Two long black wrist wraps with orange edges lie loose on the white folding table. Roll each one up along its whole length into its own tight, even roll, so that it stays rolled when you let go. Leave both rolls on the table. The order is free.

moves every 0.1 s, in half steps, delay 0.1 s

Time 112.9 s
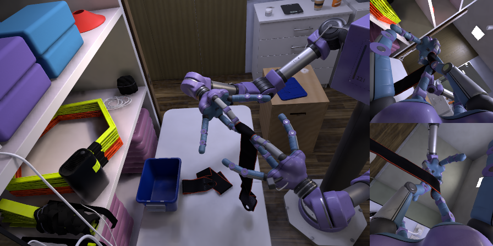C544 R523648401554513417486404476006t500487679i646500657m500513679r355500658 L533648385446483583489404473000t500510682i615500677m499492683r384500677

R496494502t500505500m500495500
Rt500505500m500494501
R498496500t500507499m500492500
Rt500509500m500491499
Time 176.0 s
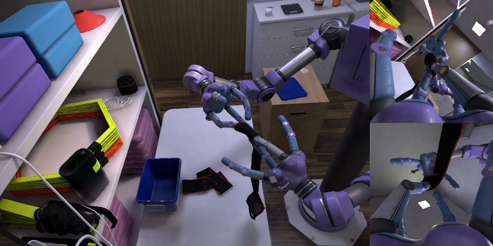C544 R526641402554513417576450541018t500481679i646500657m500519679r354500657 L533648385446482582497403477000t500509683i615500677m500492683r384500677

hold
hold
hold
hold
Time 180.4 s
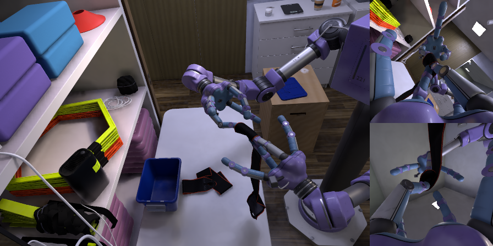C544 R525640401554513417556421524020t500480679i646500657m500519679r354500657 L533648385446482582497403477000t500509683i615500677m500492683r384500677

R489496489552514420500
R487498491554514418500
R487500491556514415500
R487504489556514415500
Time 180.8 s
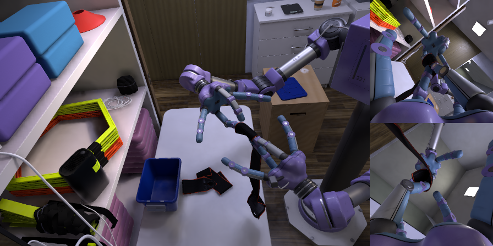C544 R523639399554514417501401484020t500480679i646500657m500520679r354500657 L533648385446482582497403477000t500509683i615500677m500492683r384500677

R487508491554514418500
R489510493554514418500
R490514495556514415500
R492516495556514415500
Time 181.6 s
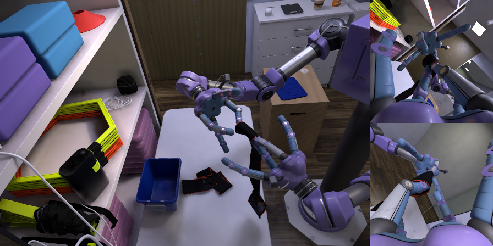C544 R519645396554514417416502446020t500480679i646500657m500520679r354500657 L533648384446482582497403477000t500509683i615500677m500492683r384500677

R504516504549512414500
R506516506547510406500m500498499
R511516507540506401500t500504498i498500502m500494497r502500502
R515512507536504397500t500503500i500500501m500497500r499500500
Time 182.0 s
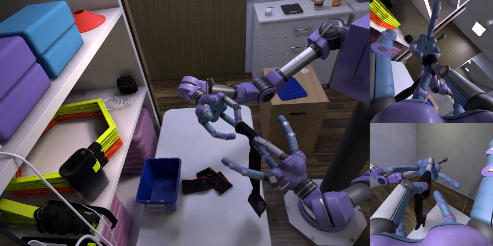C544 R520648397554507416438570465018t500481679i646500657m500519679r354500657 L533648384446482582497403477000t500509683i615500677m500492683r384500677

R517508507540500399500t500503499i499500501m500497499r501500501
R515506507541496405500t500504498i494500505m500494497r506500505
R510502505536494423500t500501499i499500500m500498499r501500500
R506502504530496445500t500503499i502500499m500496498r499500499
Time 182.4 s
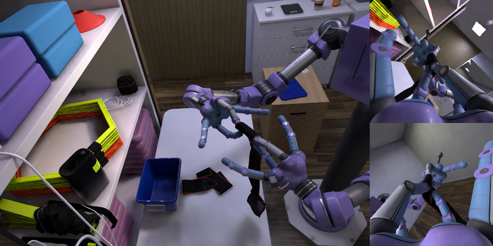C544 R523649399554492416502600491008t500486677i640500663m500513676r360500663 L533648384446482582497403477000t500509683i615500677m500492683r384500677

R504498502518498473500t500504498i500500499m500494497r501500500
Ri495500504r504500503
Ri492500506r506500505
Rt500501500i492500506m500498499r504500503
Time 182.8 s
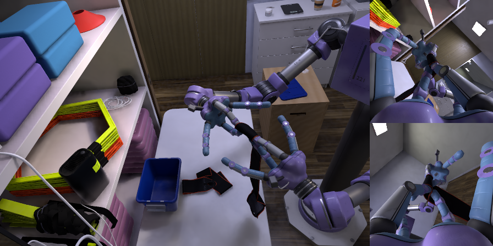C544 R524649399554491416520598502001t500489676i638500664m500509675r367500668 L533648384446482582497403477000t500509683i615500677m500492683r384500677

Ri492500506m500499500r502500501
Ri492500505r502500501
Ri495500503
Rt500500501i500500499m500500501r503500501
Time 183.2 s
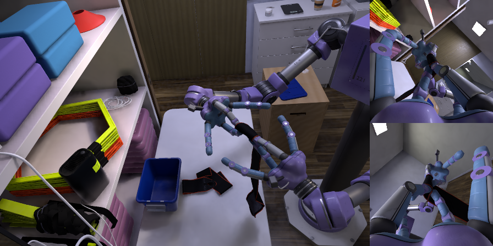C544 R524649399554491416520598502001t500489676i628500672m500509675r370500670 L533648384446482582497403477000t500509683i615500677m500492683r384500677

Rt500499501i501500499m500501501r502500501
Rm500502501
Rt500499501i502500498m500502501r497500498
Rt500499501i505500496m500502502r495500496
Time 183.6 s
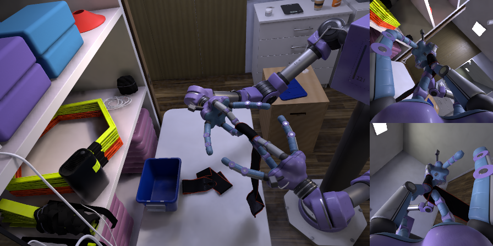C544 R524649399554491416519598502003t500488677i628500671m500511676r372500671 L533648385446482582497403477000t500509683i615500677m500492683r384500677

Rt500499501i508500495m500502502r492500495
Ri509500494r492500494
Ri507500495r493500495
Ri505500496r495500496
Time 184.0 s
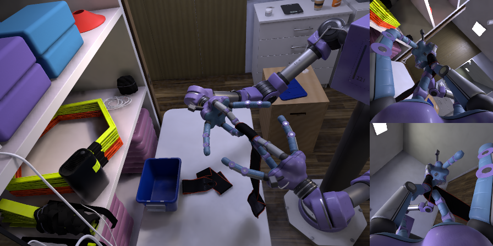C544 R524649399554491416519598502006t500487678i635500666m500513678r364500666 L533648385446482582497403477000t500509683i615500677m500492683r384500677

Ri504500497r495500497
Ri504500497r497500497
Rr498500498
Rr498500498
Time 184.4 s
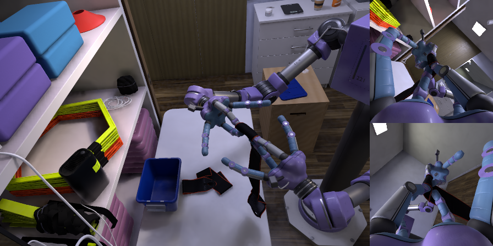C544 R524649399554491416519598502007t500487678i642500661m500513678r360500663 L533648384446482582497403477000t500509683i615500677m500492683r384500677

Ri501500499
Ri501500499r494500495
hold
Ri501500499
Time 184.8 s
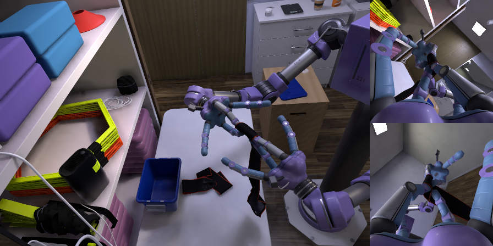C544 R524649399554491416519598502007t500487678i643500660m500513678r359500662 L533648384446482582497403477000t500509683i615500677m500492683r384500677

hold
Rr499500499
hold
hold
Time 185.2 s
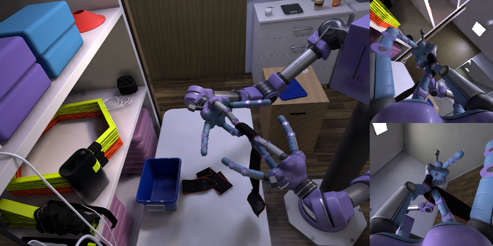C544 R524649399554491416519598502007t500487678i643500660m500513678r356500660 L533648384446482582497403477000t500509683i615500677m500492683r384500677

hold
hold
hold
hold
R496500506r497500497
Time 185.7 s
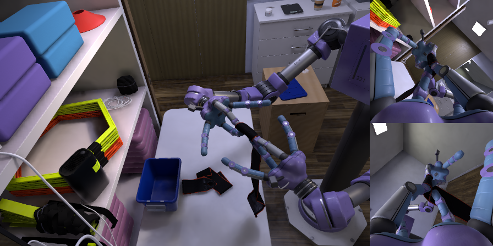C544 R524649399554491416519598502007t500487678i643500659m500513678r357500661 L533648384446482582497403477000t500509683i615500677m500492683r384500677

R491502515t500499500i501500499m500501500
R486502523504500502500t500498500i502500499m500502500r496500497
R482502527507498508500t500497500i502500498m500503500r495500496
R478502530504500522500m500503501r497500497
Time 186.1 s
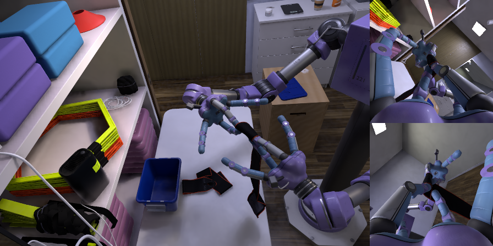C544 R522649403554493416519598504009t500486678i645500658m500514678r356500660 L533648385446482582497403477000t500509683i615500677m500492683r384500677

R476504528497500534500
R485502517487500543500r499500499
R494498504480498550500m500501500
R498498498469496567500r496500496
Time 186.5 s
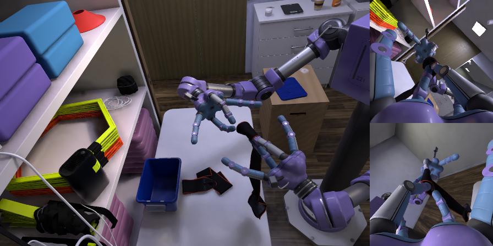C544 R518650407554502416497600501013t500484678i645500658m500516679r357500660 L533648385446482582497403477000t500509683i615500677m500492683r384500677

R496496498458494584500r497500497
R496496498453492592500
R498496498453490592500
R498496498451488588500
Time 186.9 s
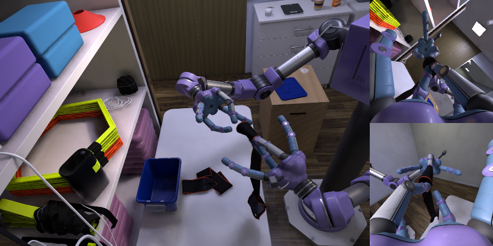C544 R517650407554511417438572470013t500484678i645500657m500517679r356500660 L533648385446482582497403477000t500509683i615500677m500492683r384500677

R498496498448486584500
R498498500448486582500
R496498500446488582500
R496496498446488582500
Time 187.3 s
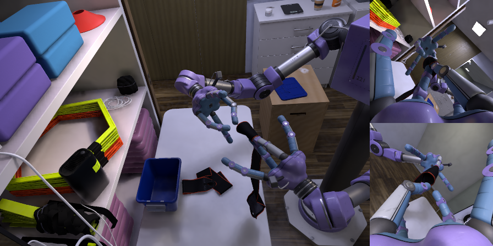C544 R517649407554514417416507447014t500484678i645500657m500517679r356500660 L533648384446482582497403477000t500509683i615500677m500492683r384500677

R496496498446486580500
R498498498448486580500
R498498498446486582500
R498496498446486582500
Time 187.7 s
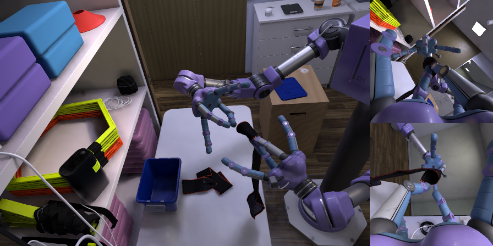C544 R516649407554513417433447448014t500484678i645500657m500517679r356500660 L533648384446482582497403477000t500509683i615500677m500492683r384500677

R498496498446488582500
R498496500446488582500
R496498500446488580500
R496498498448486580500
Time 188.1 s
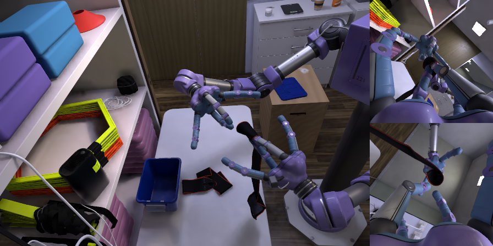C544 R515648406554513417492402479014t500484678i645500657m500517679r356500660 L533648385446482582497403477000t500509683i615500677m500492683r384500677

R498498498448486582500
R498496498446488582500
R498498498446488582500
R496498500446488582500
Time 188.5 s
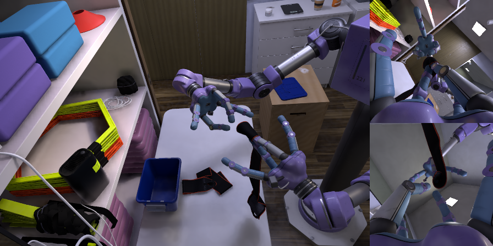C544 R515647406554513417550416519014t500484678i645500657m500517679r356500660 L533648385446482582497403477000t500509683i615500677m500492683r384500677

R498496500446486580500
R498496498446486580500
R498496498448488580500
R498498498457490568500
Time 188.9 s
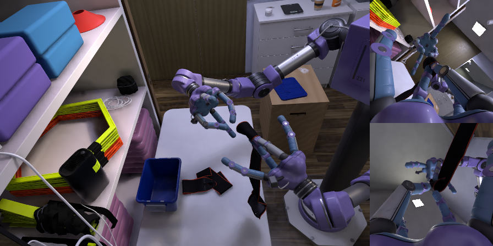C544 R514647406554513417582472549014t500484678i645500657m500517679r356500660 L533648384446482582497403477000t500509683i615500677m500492683r384500677

R498498500468492549500
R498500500482496527500
hold
R500500500
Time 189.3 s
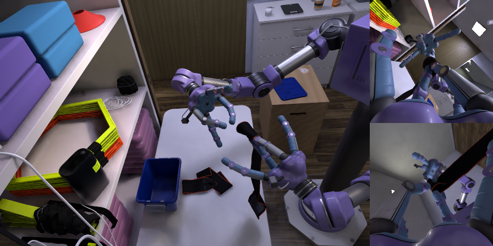C544 R514646406554514417583509555014t500484678i645500657m500517679r356500660 L533648384446482582497403477000t500509683i615500677m500492683r384500677

hold
hold
hold
hold
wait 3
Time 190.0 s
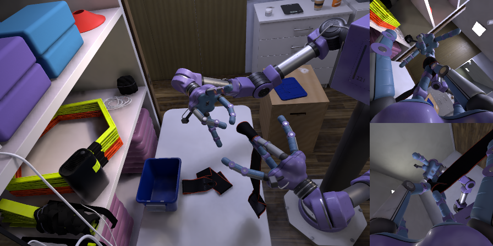C544 R514646406554514417583508555014t500484678i645500657m500517679r356500660 L533648385446482582497403477000t500509683i615500677m500492683r384500677

hold
hold
hold
hold
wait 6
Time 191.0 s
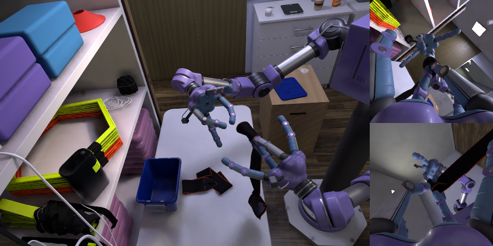C544 R514646406554514417583508555014t500484678i645500657m500517679r356500660 L533648385446482582497403477000t500509683i615500677m500492683r384500677

hold
hold
hold
hold
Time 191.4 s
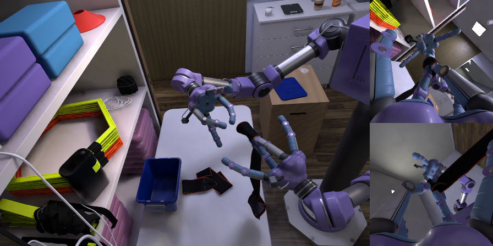C544 R514646406554514417583508555014t500484678i645500657m500517679r356500660 L533648385446482582497403477000t500509683i615500677m500492683r384500677

hold
hold
hold
hold
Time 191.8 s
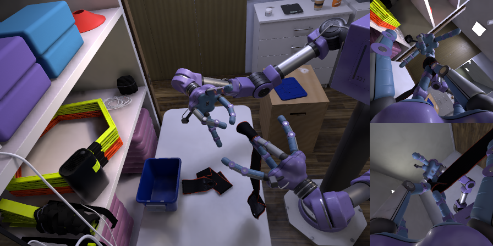C544 R514646406554514417583508555014t500484678i645500657m500517679r356500660 L533648385446482582497403477000t500509683i615500677m500492683r384500677

hold
hold
hold
hold
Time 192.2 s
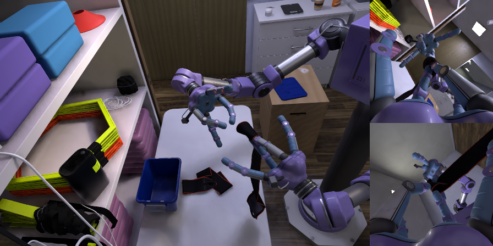C544 R514646406554514417583508555014t500484678i645500657m500517679r356500660 L533648385446482582497403477000t500509683i615500677m500492683r384500677

hold
hold
hold
R515506485
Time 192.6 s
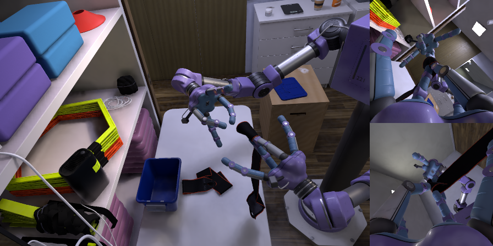C544 R514646406554514417583508555014t500484678i645500657m500517679r356500660 L533648385446482582497403477000t500509683i615500677m500492683r384500677

R530510472
R532508467
R522502472
R516500475502500496500
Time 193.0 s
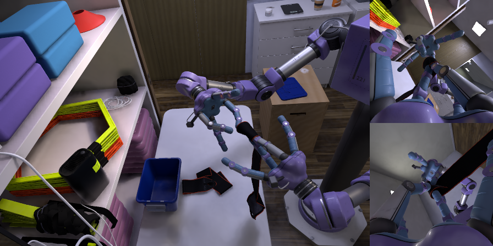C544 R519648400554514417583508555014t500484678i645500657m500517679r356500660 L533648384446482582497403477000t500509683i615500677m500492683r384500677

R514500477507502487500
R507502487522506468500
R502504498536508447500
R498504502545512430500
